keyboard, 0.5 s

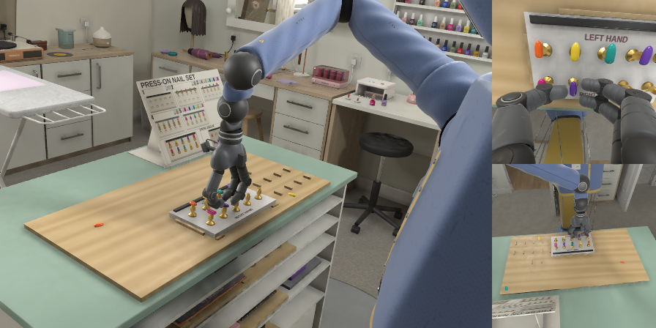R -2 580 1144, 0 100 0, 60 0 80, 18, tips 0 -21 159, 15 19 160, -15 19 160. Base. Camera 1443, 4 37 93, 100 -9 0

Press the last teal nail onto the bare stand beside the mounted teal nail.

> d7 r24 w68 e2 z4
